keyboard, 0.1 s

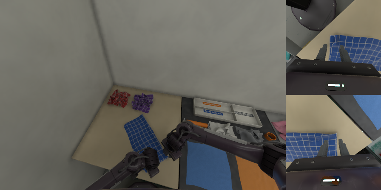R 149 759 207, -1 100 3, 52 3 -85, 31. L 27 761 135, -2 100 3, -52 -4 85, 37. Base. Head 0 49. Camera 1641, 0 75 66, 100 0 0

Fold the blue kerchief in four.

R> f9 s1 L> f9 w1
